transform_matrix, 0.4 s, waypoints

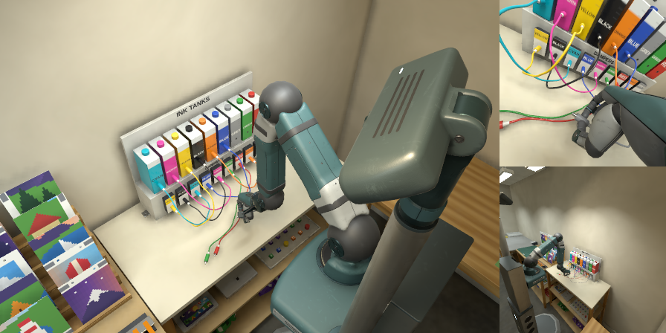R 458 -54 50, 3 19 -98, 90 -44 -6, 0, tips 18 37 105, 18 59 107, 6 45 63. Base. Camera -110 531 1197, 46 -50 -74, -73 -68 1
matrix: 0.445 0.895 0.026 0.458 0.877 -0.441 0.192 -0.054 0.183 -0.063 -0.981 0.050; gripper: 0.000; thumb: 0.018 0.037 0.105; index: 0.018 0.059 0.107; middle: 0.006 0.045 0.063
base: 0.000 0.000 0.000

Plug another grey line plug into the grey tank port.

matrix: 0.787 0.615 0.041 0.471 0.559 -0.740 0.373 -0.111 0.260 -0.271 -0.927 0.130; thumb: 0.019 0.048 0.099; index: 0.020 0.047 0.101
